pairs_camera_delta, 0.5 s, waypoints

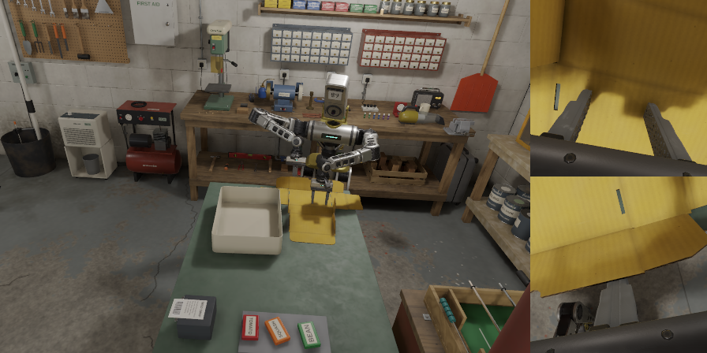R 167 6 2038, -8 98 20, -99 -9 7, 0. L 288 134 1887, -6 91 40, -100 -9 5, 61. Base. Camera 1926, 5 -86 -50

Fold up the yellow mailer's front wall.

R: position x=-5 y=+4 z=-55 rotation rx=-0.4 ry=+3.0 rz=-5.1 | L: position x=+1 y=+15 z=+10 rotation rx=+0.4 ry=+1.0 rz=+0.2 grip=+1 | base forward=+0 left=+0 turn_left=+0.0
